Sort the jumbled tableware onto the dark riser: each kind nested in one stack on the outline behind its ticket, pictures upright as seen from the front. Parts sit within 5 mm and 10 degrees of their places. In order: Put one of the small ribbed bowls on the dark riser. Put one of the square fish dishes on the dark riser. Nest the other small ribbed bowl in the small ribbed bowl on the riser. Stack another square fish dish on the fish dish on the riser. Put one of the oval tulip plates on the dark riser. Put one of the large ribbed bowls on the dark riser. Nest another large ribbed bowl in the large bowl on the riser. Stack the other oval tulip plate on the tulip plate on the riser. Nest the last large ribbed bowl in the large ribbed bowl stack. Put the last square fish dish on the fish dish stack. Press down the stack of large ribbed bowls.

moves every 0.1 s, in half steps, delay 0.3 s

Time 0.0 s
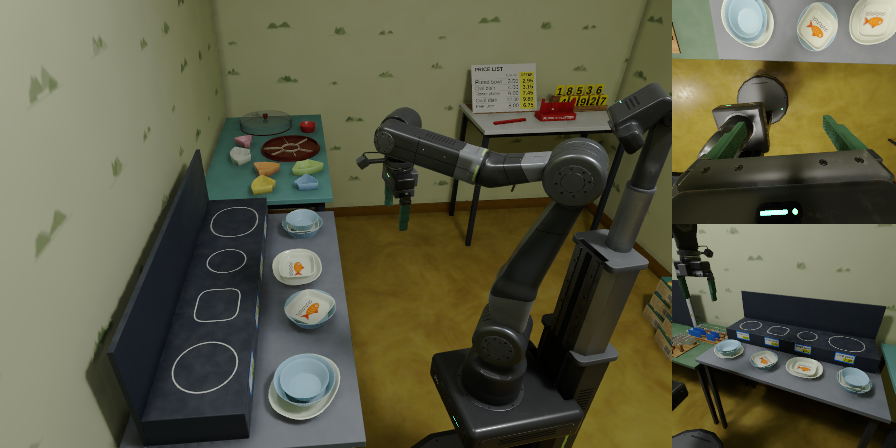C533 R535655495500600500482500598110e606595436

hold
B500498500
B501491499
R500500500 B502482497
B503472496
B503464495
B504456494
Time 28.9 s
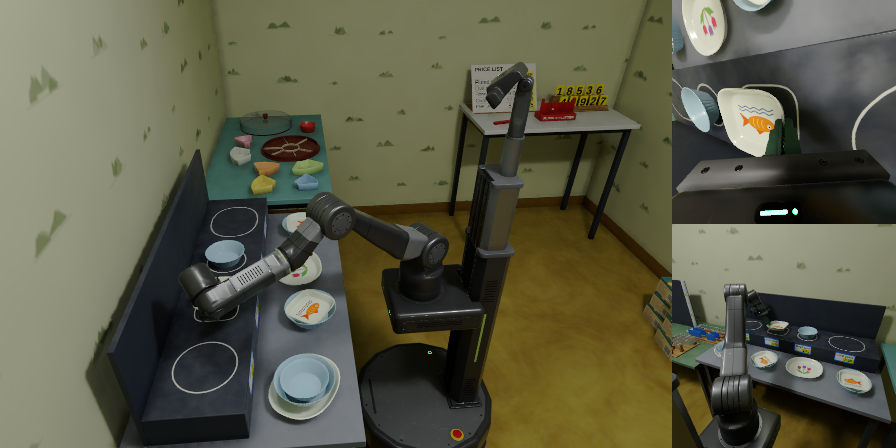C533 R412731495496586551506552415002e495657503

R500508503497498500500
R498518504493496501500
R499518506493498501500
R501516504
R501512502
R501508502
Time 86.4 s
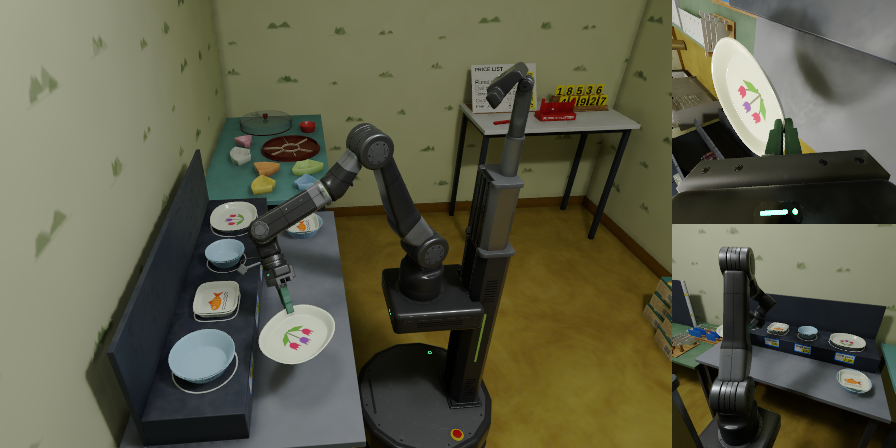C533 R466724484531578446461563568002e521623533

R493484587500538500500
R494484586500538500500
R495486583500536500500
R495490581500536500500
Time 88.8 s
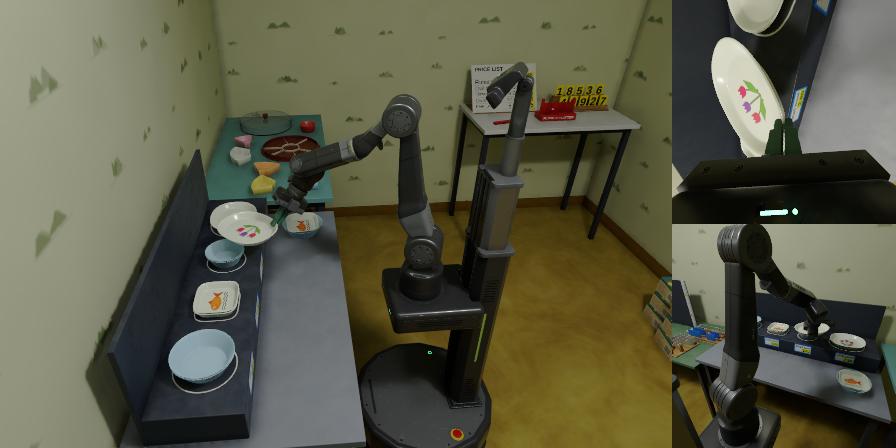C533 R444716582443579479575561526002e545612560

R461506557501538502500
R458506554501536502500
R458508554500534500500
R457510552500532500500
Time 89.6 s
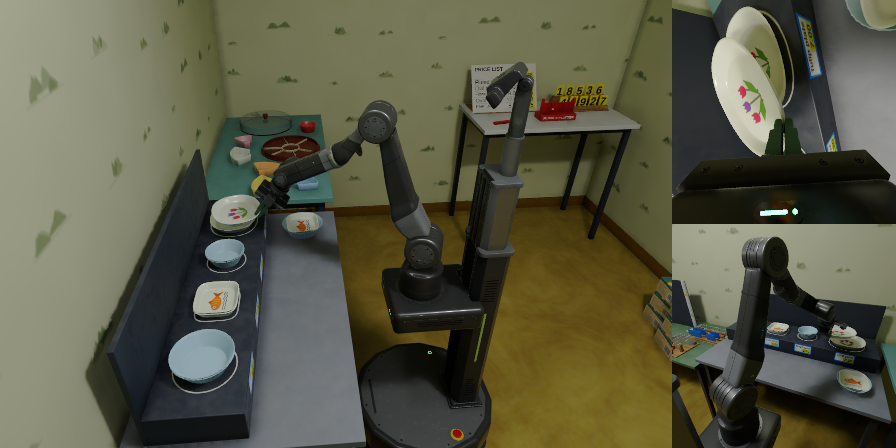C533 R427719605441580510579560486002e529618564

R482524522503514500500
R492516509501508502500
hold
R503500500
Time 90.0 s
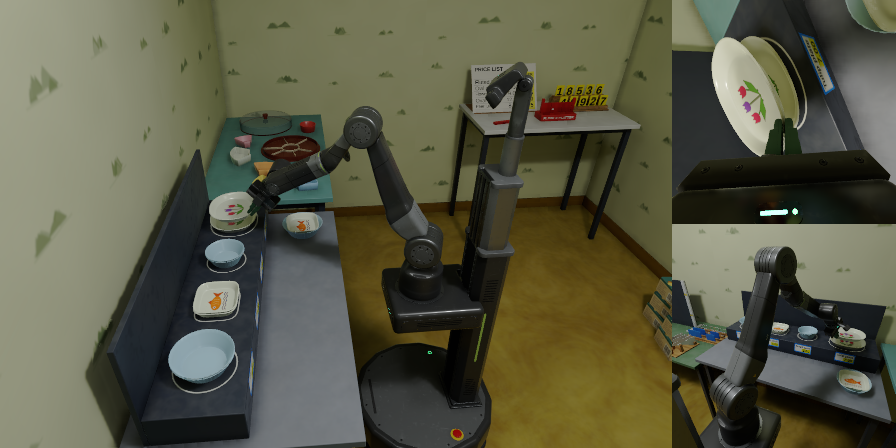C533 R418724615445580522574560470002e519623567

hold
R502498499501500502500
hold
hold
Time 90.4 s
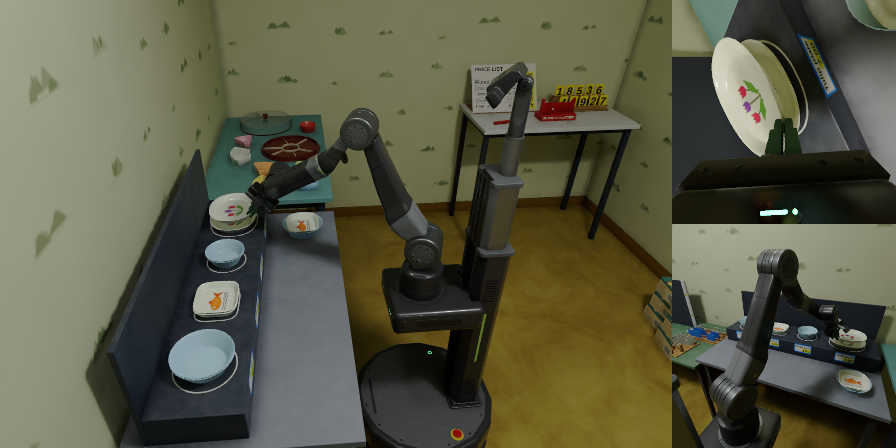C533 R417725616445580524573560468002e516624568

hold
hold
hold
R502496496
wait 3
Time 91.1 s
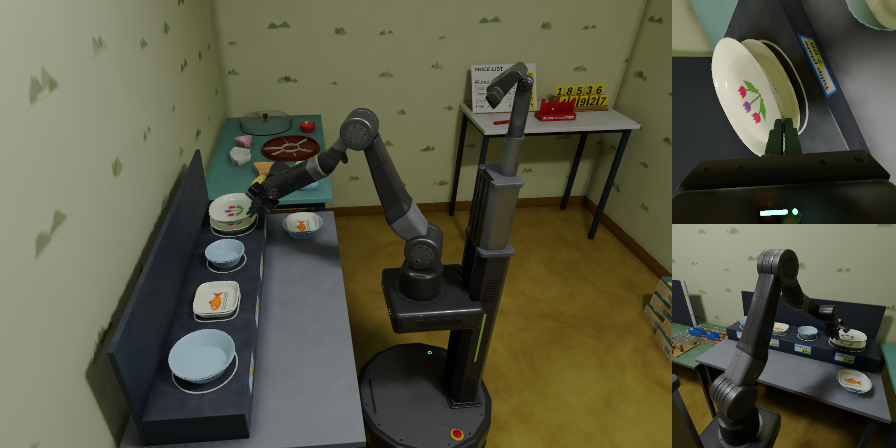C533 R417725616445580524573560468002e516624568

R498510501500504500500
R496522501499510498500
R497526500
R502520499500502500500
R502514499
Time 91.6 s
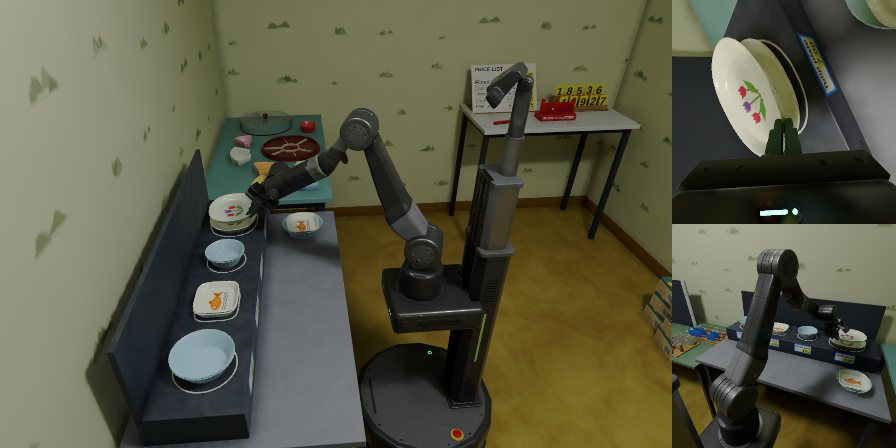C533 R417726616445580524573560467002e516625568

R502508499
hold
hold
hold
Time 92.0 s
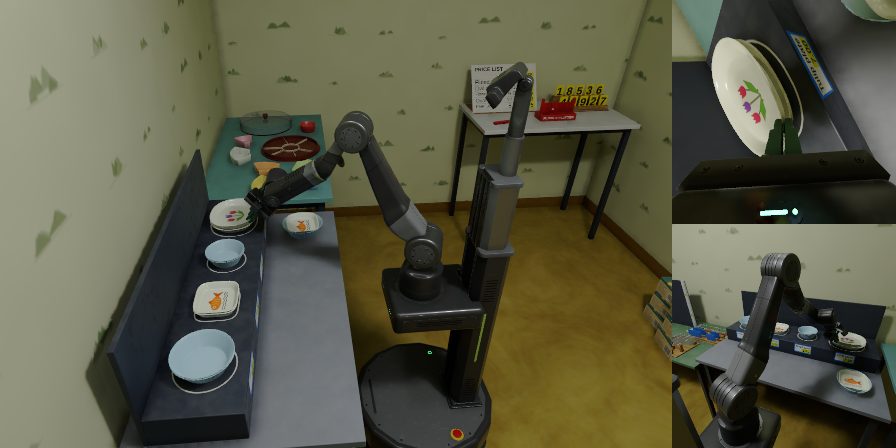C533 R417731616447581525573558464002e512627568

R502498499500500500516
hold
hold
hold
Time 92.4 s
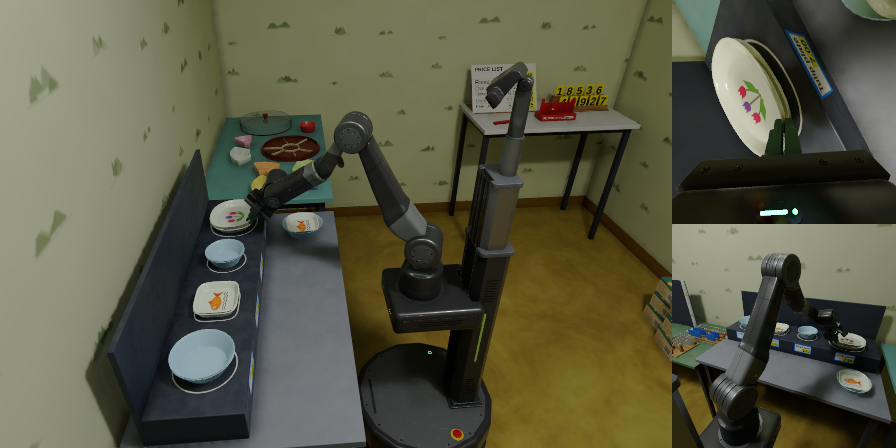C533 R417732616447581525573558464002e512627568

hold
hold
R508490497
R518474491
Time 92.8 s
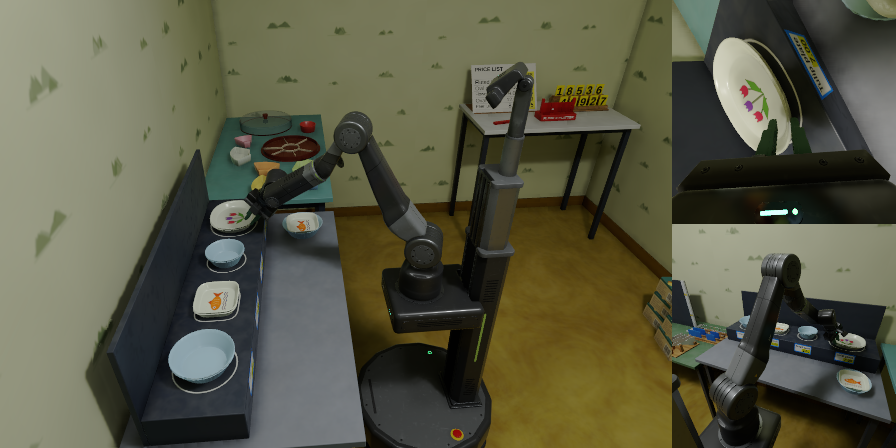C533 R416732616448581525573558464018e512627568

R524464491
R522466495500496500500
R522478505500490497500
R524494514502484493500
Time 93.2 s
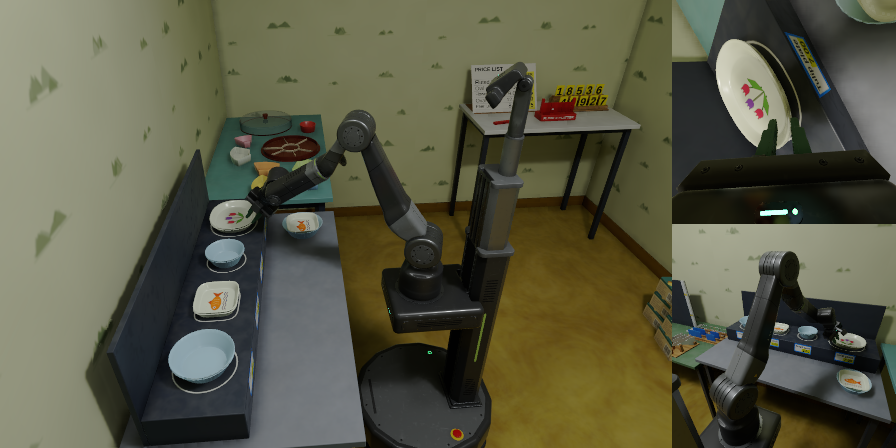C533 R419729615447581525573558464018e514625568

R529506523502480493500
R531512526504478492500
R534512530503476490500
R536514530503472490500
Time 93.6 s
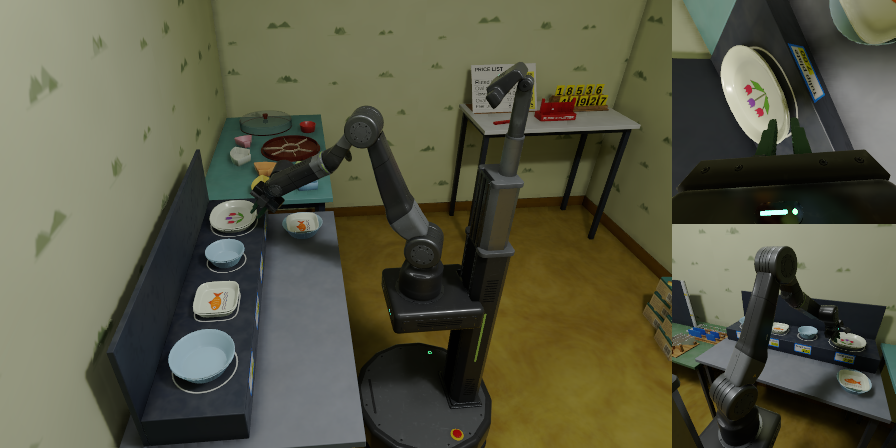C533 R423726617448582521577556471018e519623568

R539514533503470490500
R543516535504468489500
R544518536503466488500
R547518540503464488500
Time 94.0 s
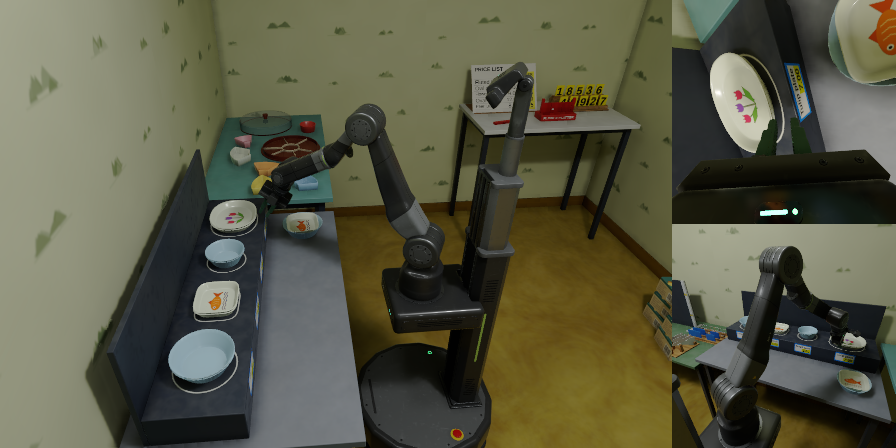C533 R430729624450585513585552488018e521623572

R549518540504464486500
R549518540504464486500
R549520540504464486500
R549520543503464488500
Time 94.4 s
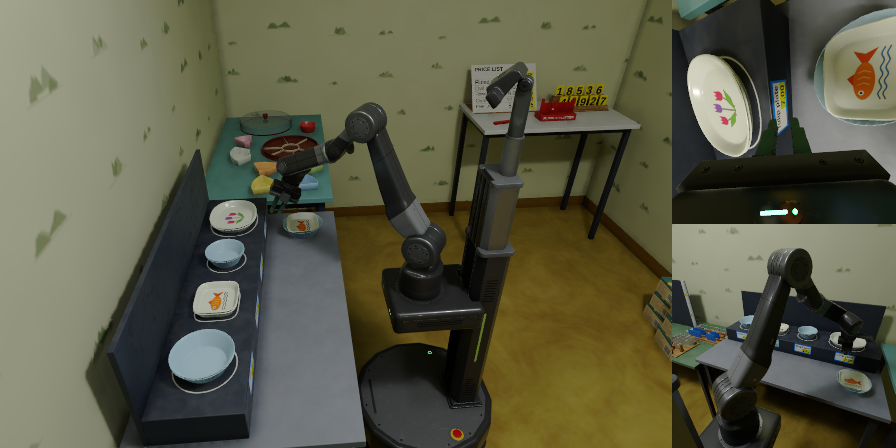C533 R440733632455589503589544512018e522624580

R549520543503464488500
R549518543506464488500
R551518541506464488500
R551518541504464486500
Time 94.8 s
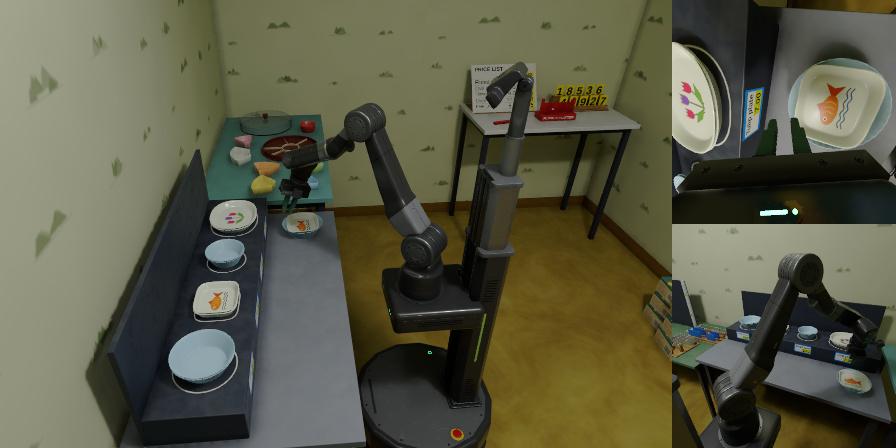C533 R450738642465593495586535537018e521627588

R549520543504464486500
R549520543504464486500
R549518543503466488500
R547516540503468488500
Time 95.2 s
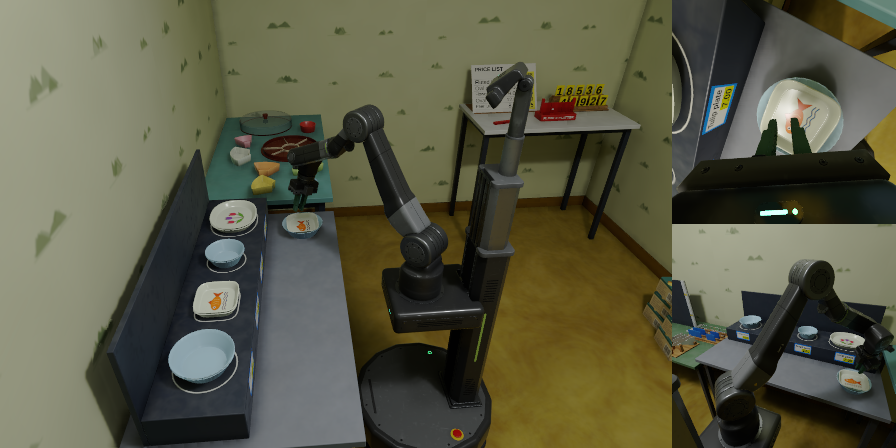C533 R461742651476596490576525560018e521630595

R543514535504470489500
R534512527504476492500
R523508520503484495500
R513504510
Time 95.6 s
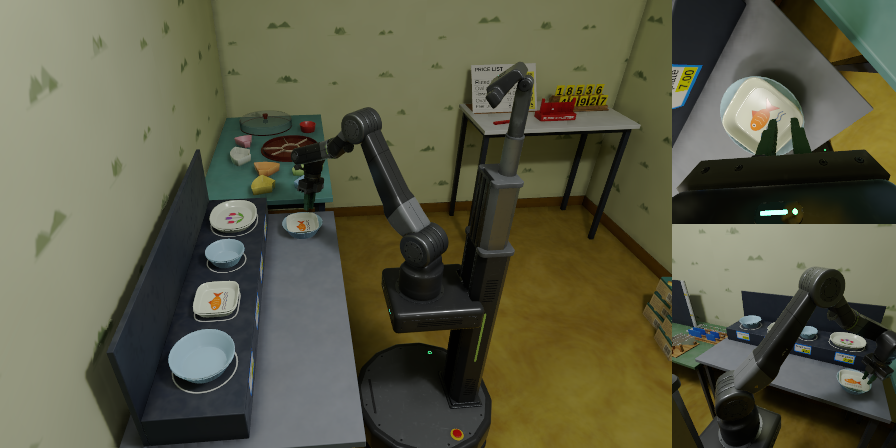C533 R471746661488598487560518578018e520635603

hold
hold
hold
R502498499
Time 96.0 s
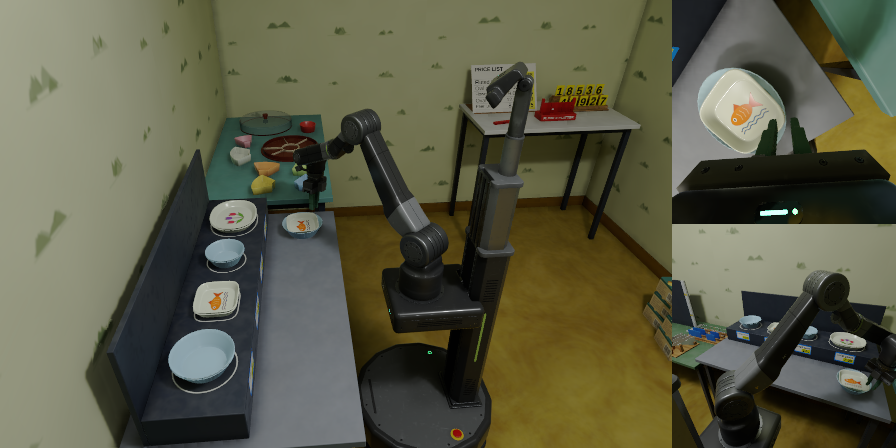C533 R475748665492599488552515584018e519637606

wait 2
R499512496499500498500
R499524493
R498530494
R499528493
R499522496
R499514496
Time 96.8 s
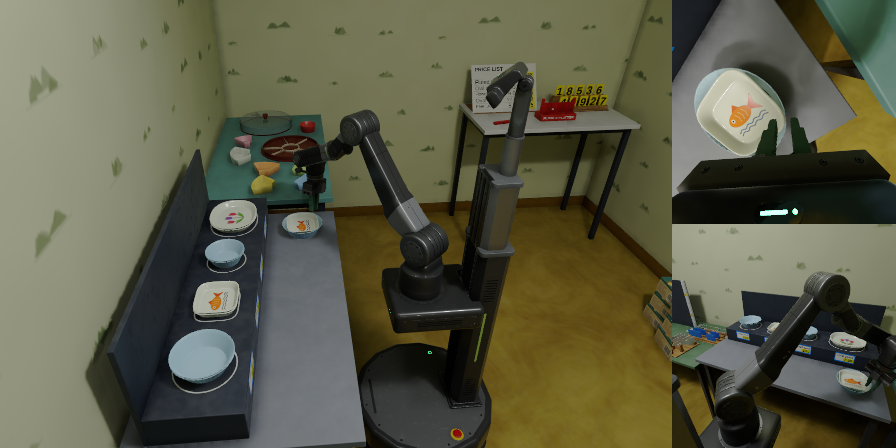C533 R474751664493599487552515584018e518638607

R500506497
hold
hold
R502498499500500500482
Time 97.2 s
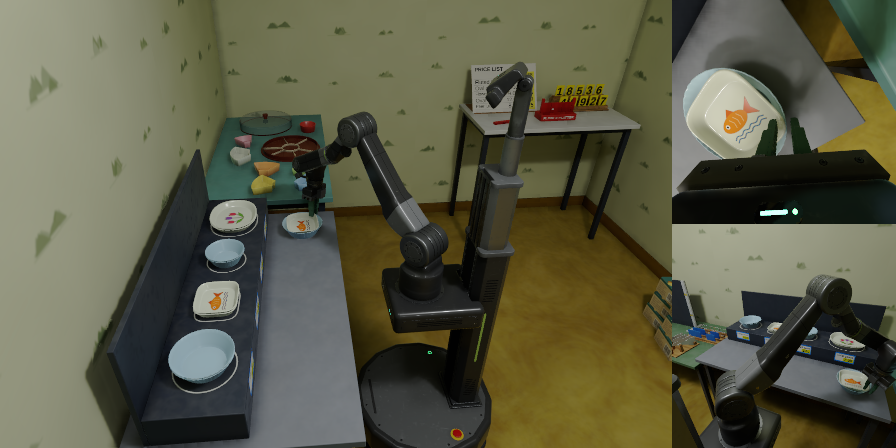C533 R474756663493599487552515584018e516640608

hold
hold
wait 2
R502502499502500499500
hold
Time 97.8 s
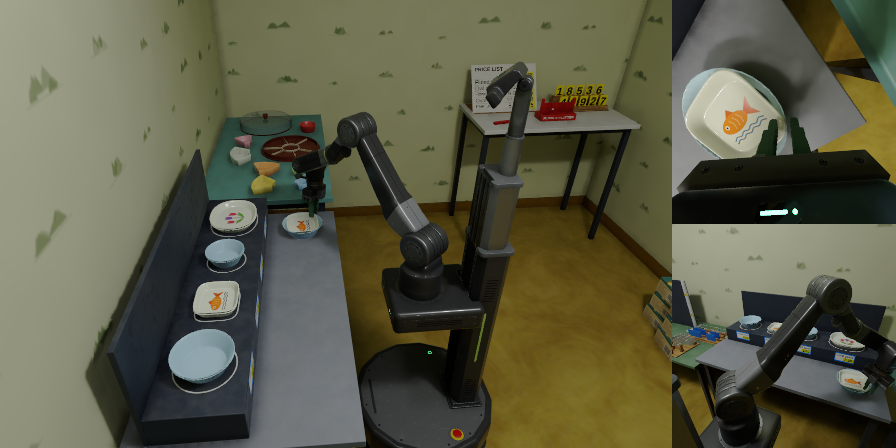C533 R474756663493599487552515584018e516641608

hold
hold
hold
hold
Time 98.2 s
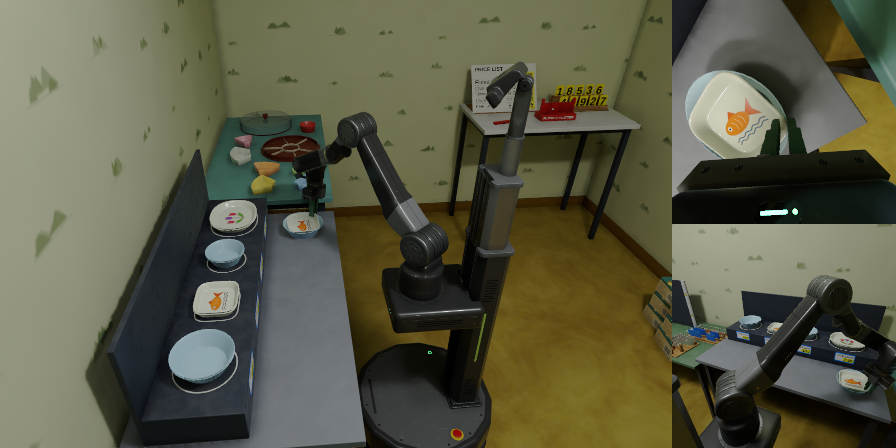C533 R474756663493599486552516584010e516641608

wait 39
R503488498
R503464498
R502436499
R502416499
R502402499
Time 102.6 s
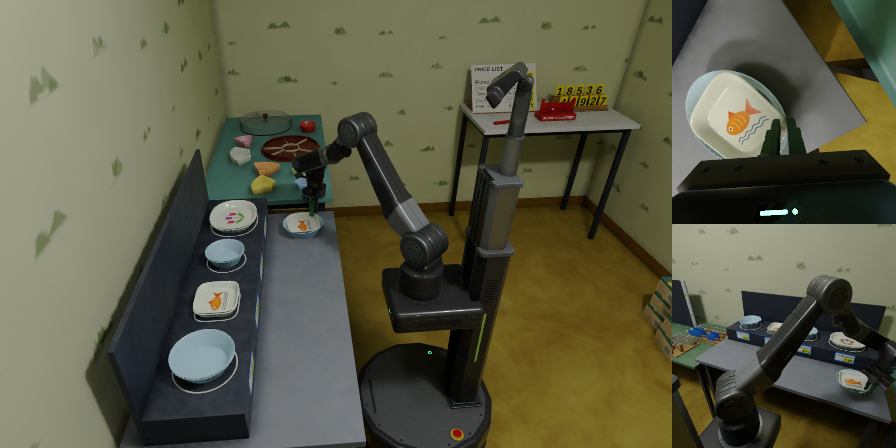C533 R474755663493599486552516584010e517640608

R502392499
R500388497
R499388493
R489404470498500501500
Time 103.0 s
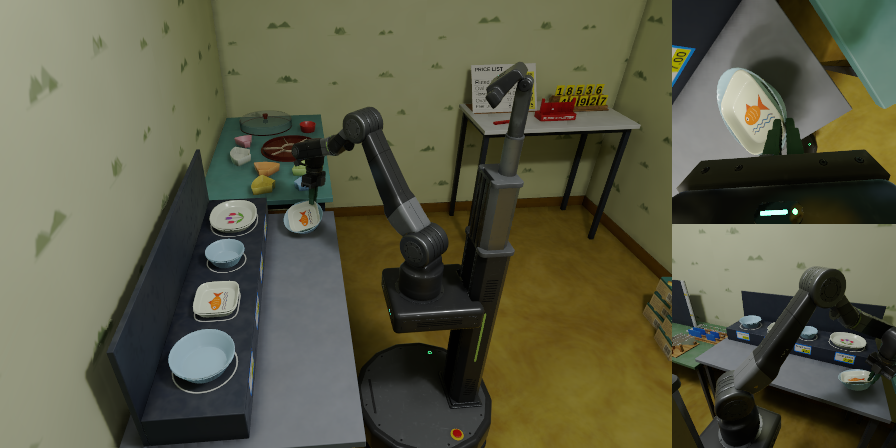C533 R474741663493599487552515584006e521634603

R476432435495500504500
R465458408494502505500
R459476397492502506500
R458486395489502506500
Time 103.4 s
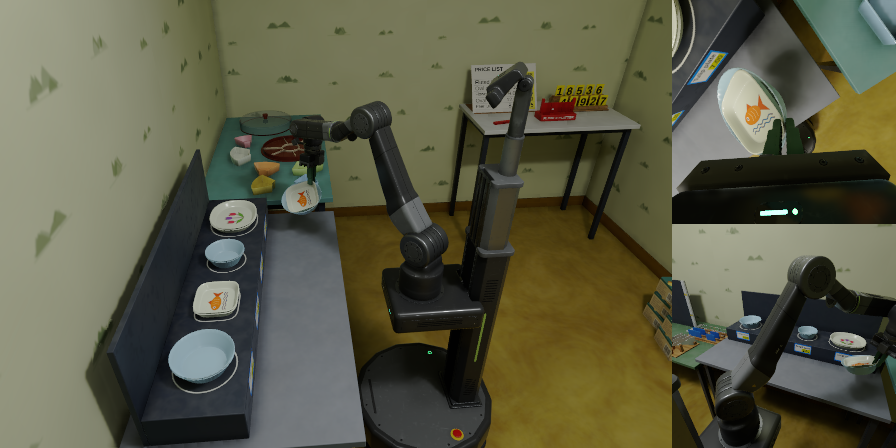C533 R473716661493599487553514584006e527627595

R458490395489502506500
R460494394492500506500
R458496393492500506500
R458498393491502505500
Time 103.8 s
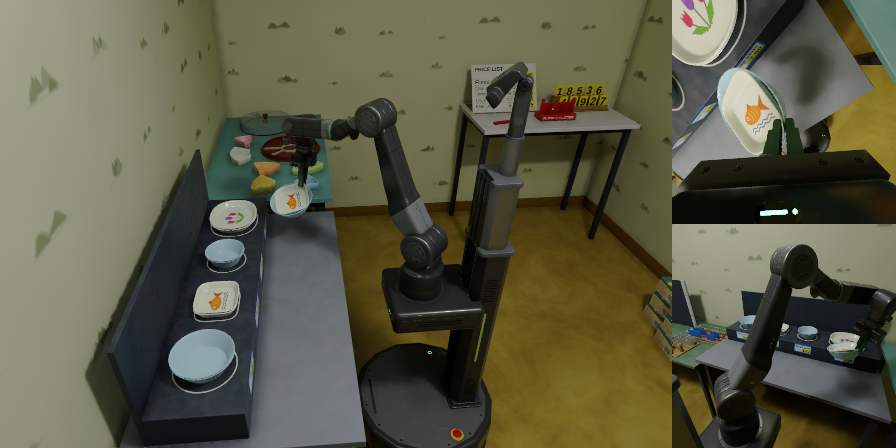C533 R466710643490598483553519583006e529622584

R460500394489502506500
R460502394491500507500
R458502395492500506500
R457504394492502506500
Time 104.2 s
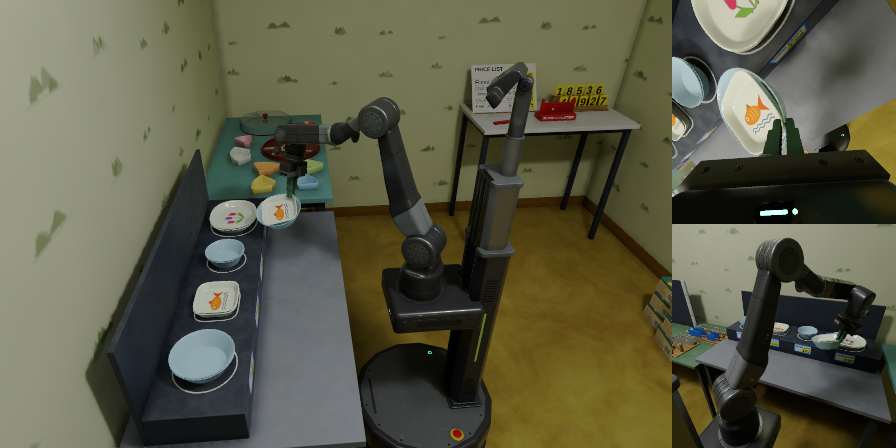C533 R455709617486596477553527580006e531619575

R460502394491502507500
R460502394491502507500
R458502395492502506500
R458504395492500506500
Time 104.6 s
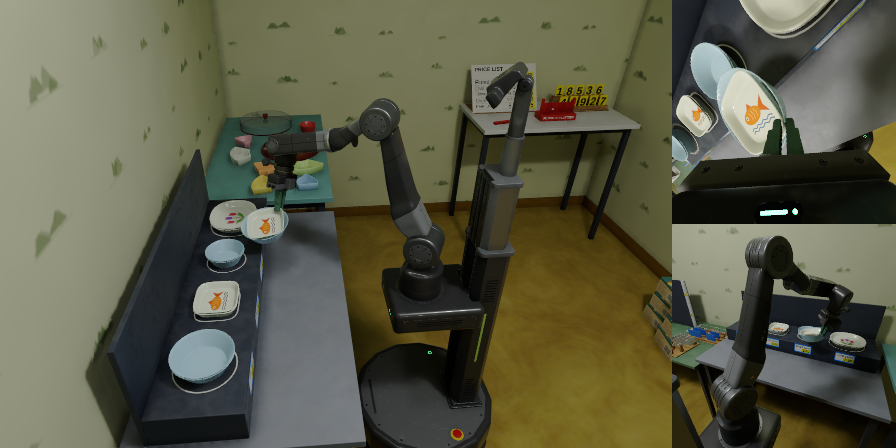C533 R446711594482594472553533578006e531618568

R458508395491500507500
R459510397491502507500
R459512397492502506500
R459514397491502505500
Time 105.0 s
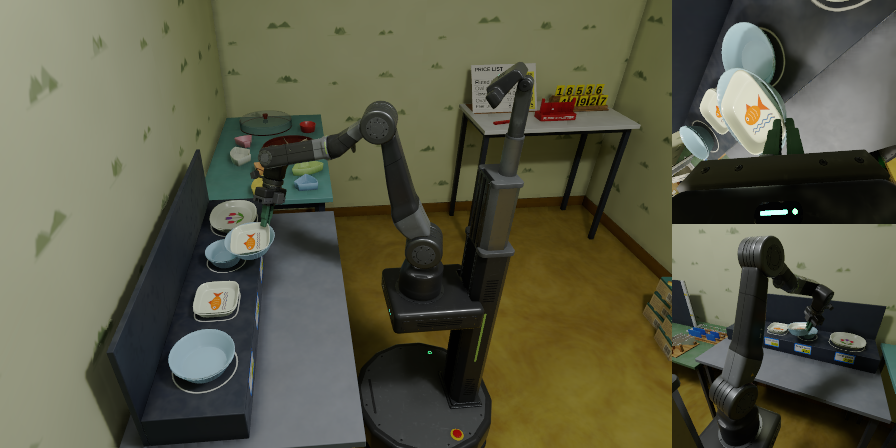C533 R438711574478592468552539576006e529617561

R459518397489500506500
R461520403491500507500
R465522410492502506500
R470526427495502507500
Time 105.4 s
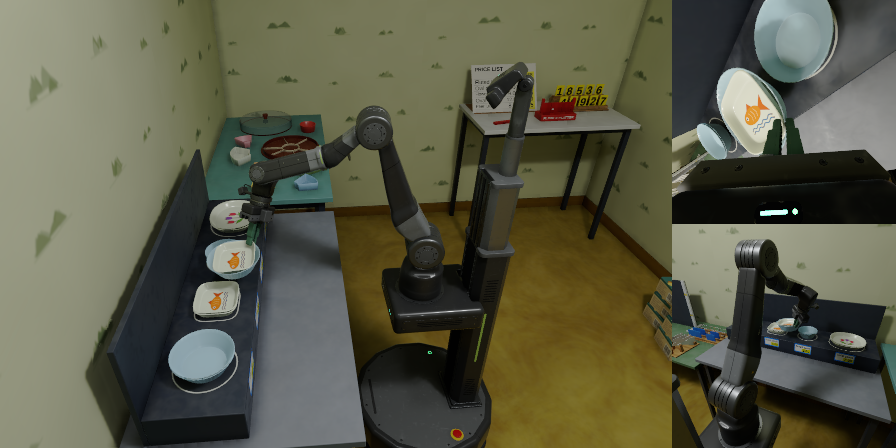C533 R428715549474589462551546572006e525619555

R479532448
R488528472497500502500
R495514491
R500502500
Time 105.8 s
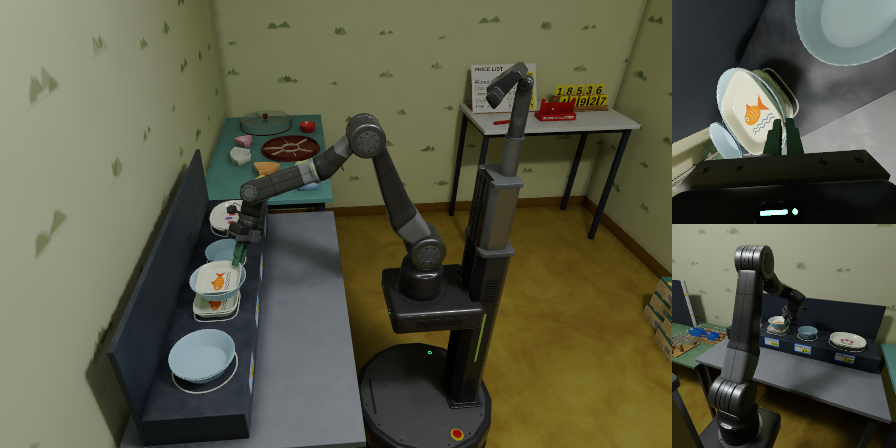C533 R420720529470586458550551570006e518622548

hold
hold
hold
R501514502502502503500
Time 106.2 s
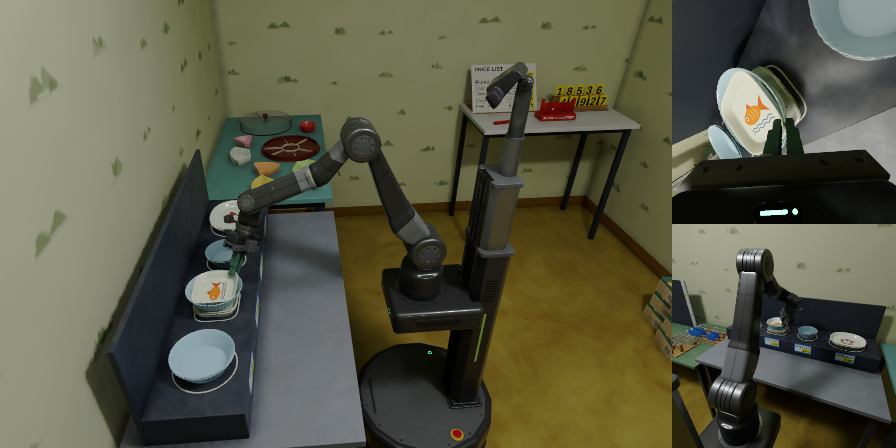C533 R418725526469585457550552569006e516624547

R500526500505502503500
R502530499
R503530500
R503524500503500498500
R503520498
hold
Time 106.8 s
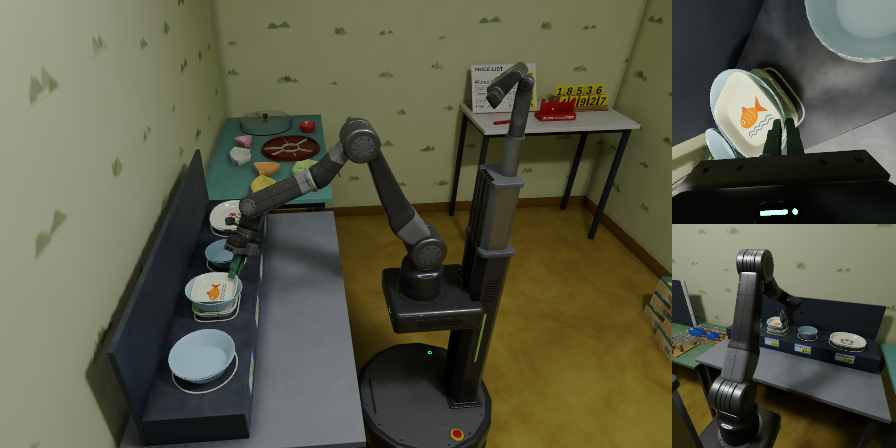C533 R418728526467585459549553569007e514625546

hold
hold
hold
hold
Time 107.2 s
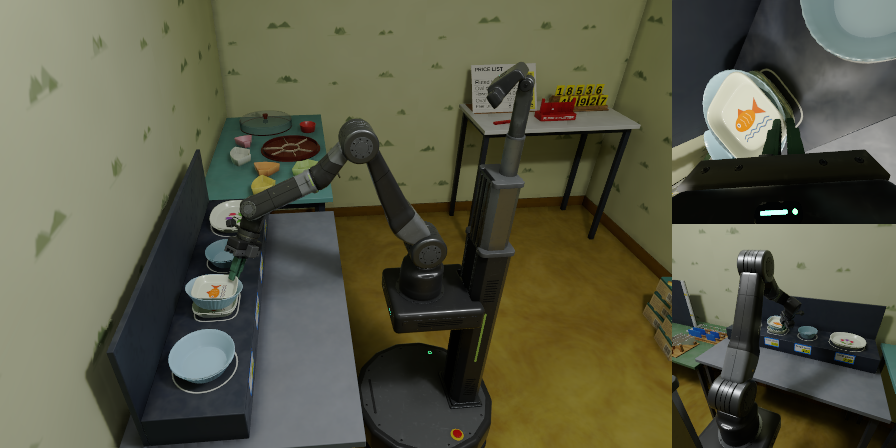C533 R418729526466584458549554568007e514625546

hold
hold
R503516498503500495511
hold
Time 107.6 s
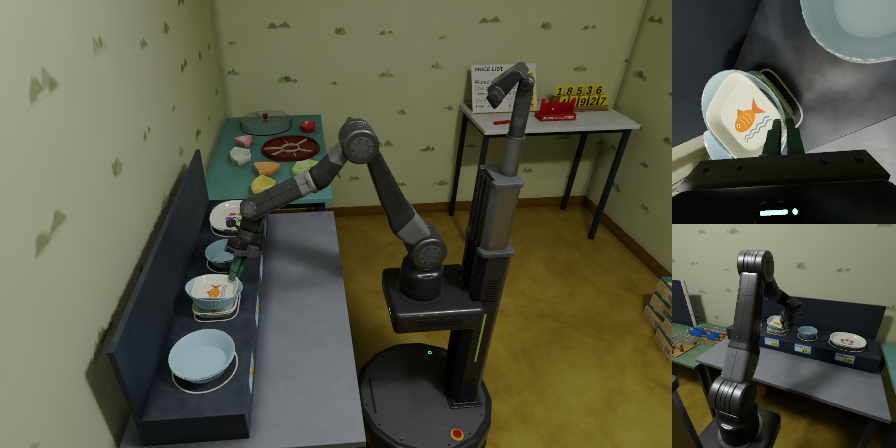C533 R418729526466584459549554569007e514625546

hold
R503510498
R507496502
R513478510
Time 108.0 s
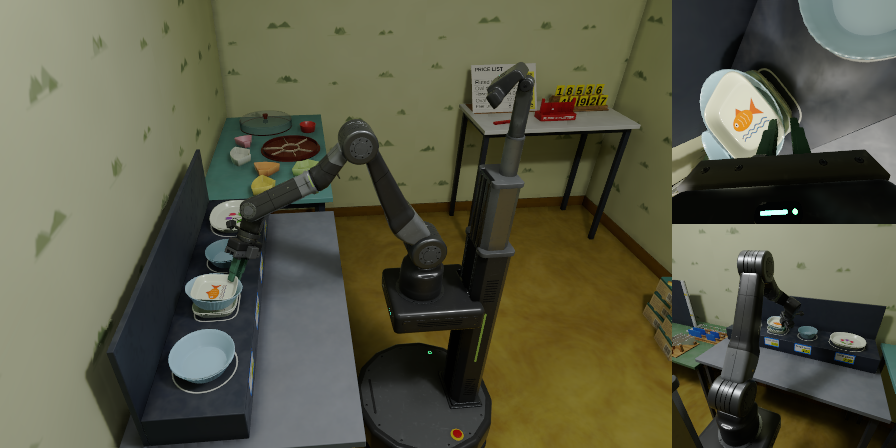C533 R418731526467585459550553569018e514625546

R516464520502498499500
R520464528504498499500
R521478537509496495500
R530500560517492492500
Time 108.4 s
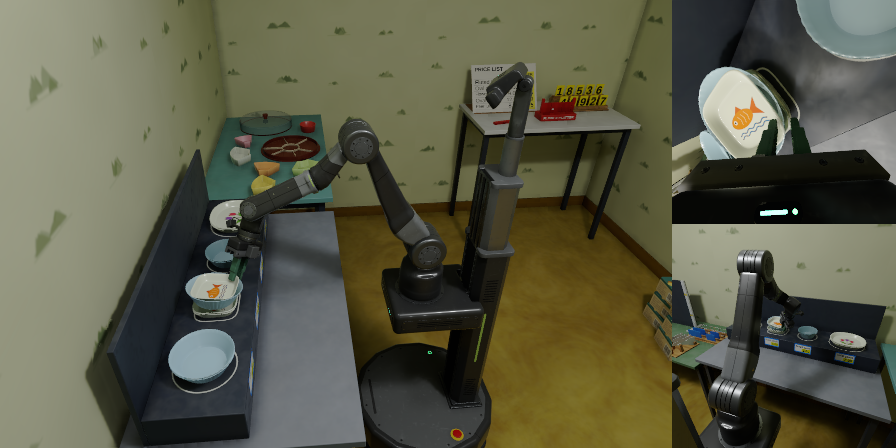C533 R419728527468586460550551570018e514625546

R536520584524490489500
R542530595528488488500
R544532600530488486500
R546532604532488485500
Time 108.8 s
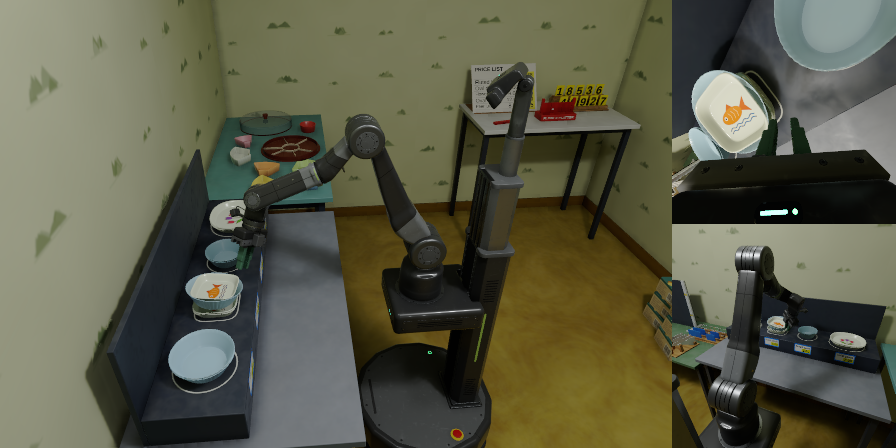C533 R425726538473590467549543576018e518622549

R545530602532488485500
R545530602533488484500
R544530603534488485500
R545530605533486487500
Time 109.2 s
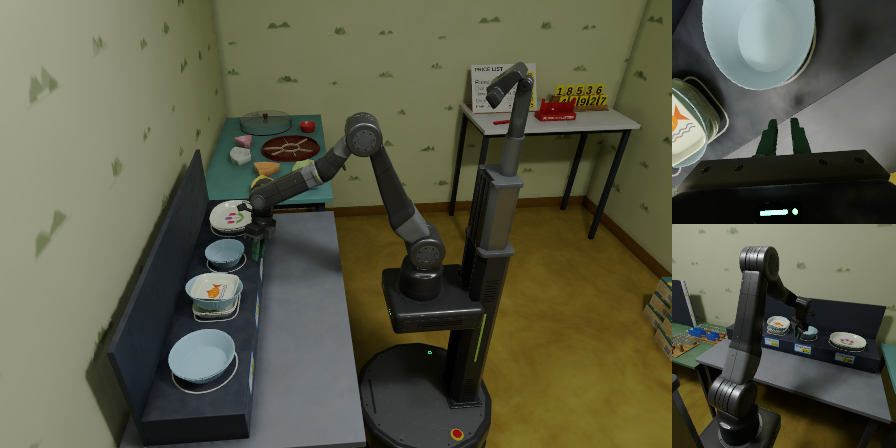C533 R433733560485598486545520587018e518622553

R546528604532486485500
R544528603532488485500
R544528603533488487500
R545528602533488487500
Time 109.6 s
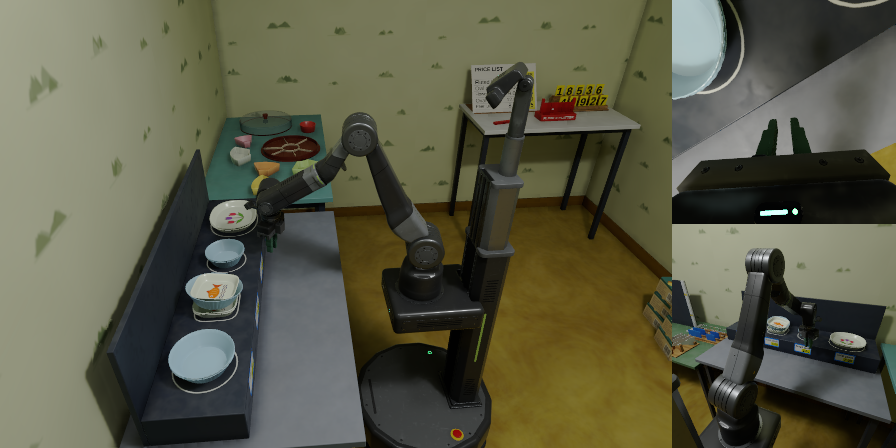C533 R442739582495600508536494593018e516624556

R544524600532488485500
R539524594530488486500
R536520584527488489500
R529516569522492493500
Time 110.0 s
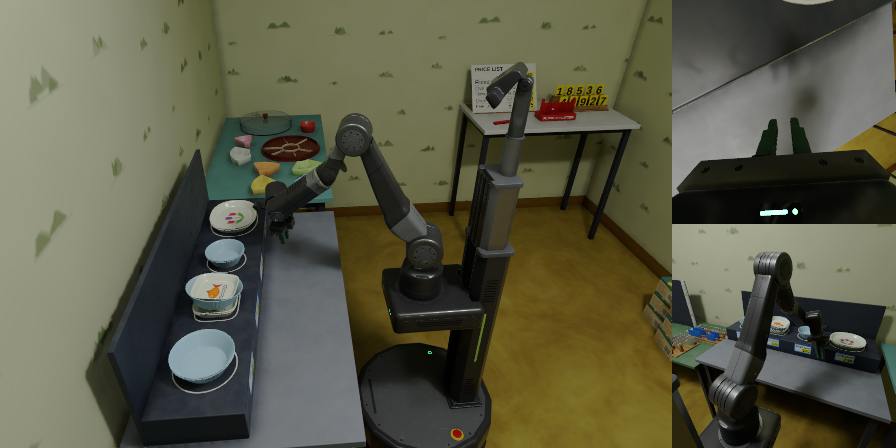C533 R451745604504595531526470592018e512626561

R523512551518494494500
R512506528
R507502509
hold
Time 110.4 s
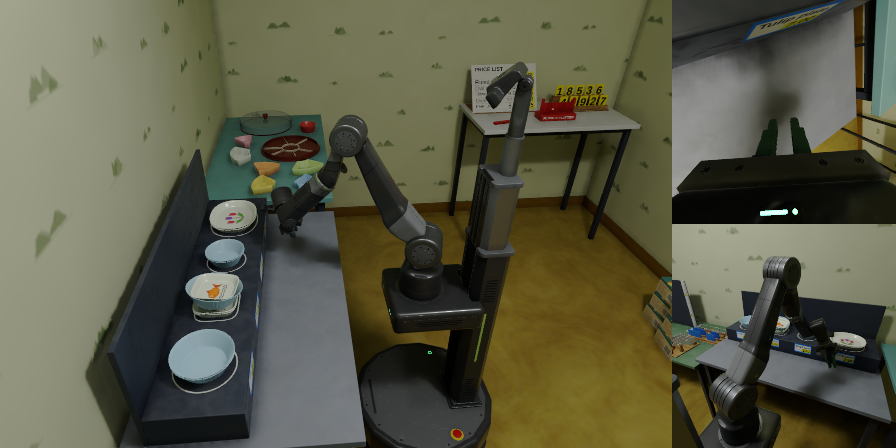C533 R458749621508588547517452586018e508629567

hold
hold
R502474499500500500494
R501448494498502501500
R497430474497508505500
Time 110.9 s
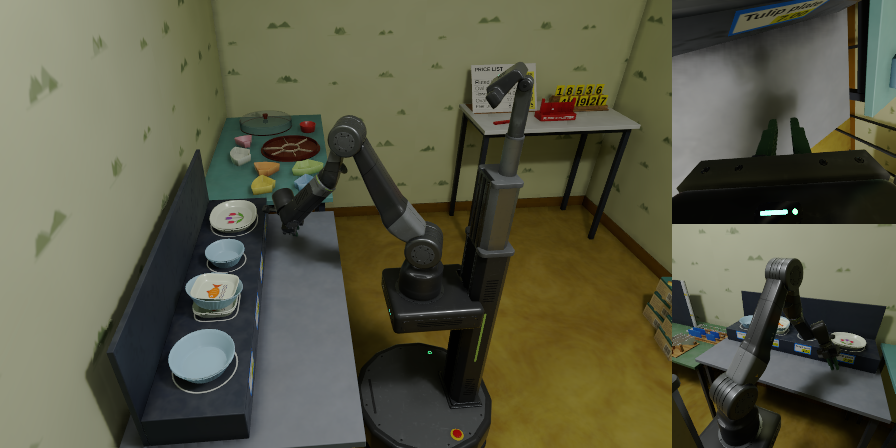C533 R459750624509586549515450585018e507630569

R493424452493514511500
R487424432488520514500
R485432420485524517500
R482442412484528518500
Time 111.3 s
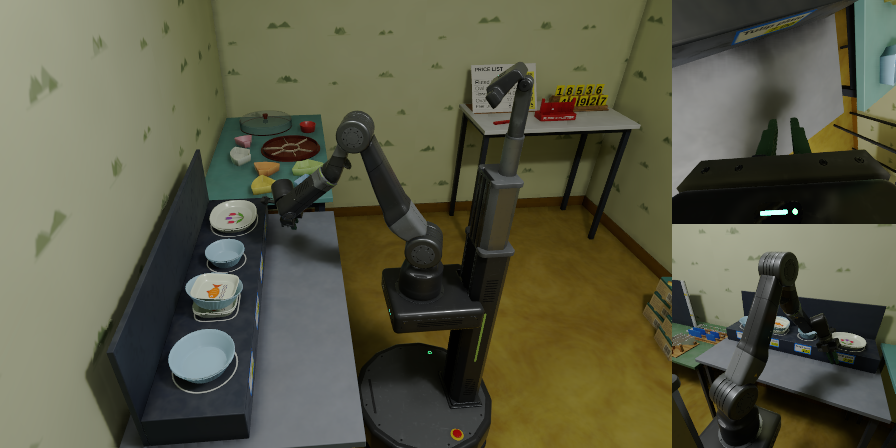C533 R459741622509587548518451585018e513626566

R480452411482528519500
R480462411482528519500
R480472411482528519500
R480480411482528519500
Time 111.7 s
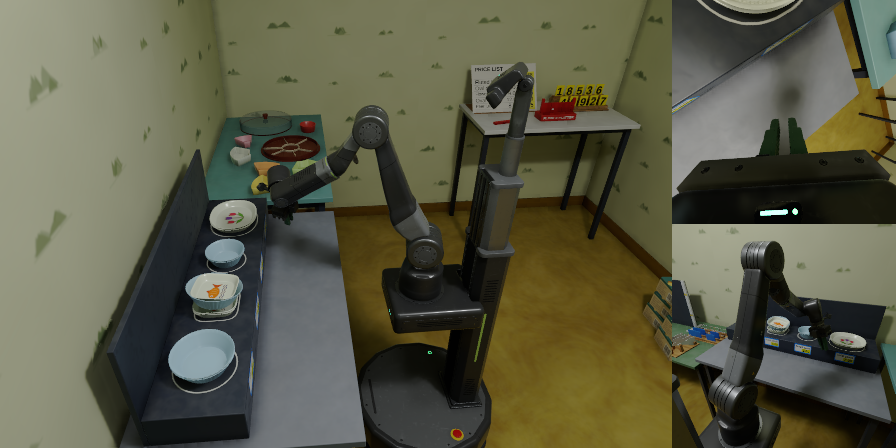C533 R454725603504593537541465584012e524620559

R480488411483530521500
R480494411483530521500
R480498411482528519500
R480498414481528521500
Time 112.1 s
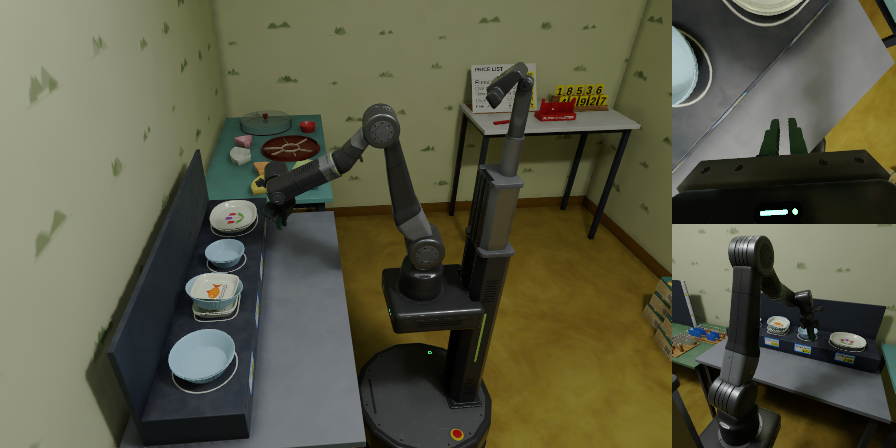C533 R450720584497597525562483577012e530617554

R480500414481528521500
R479500412483528521500
R479500412483528521500
R480498414482526519500
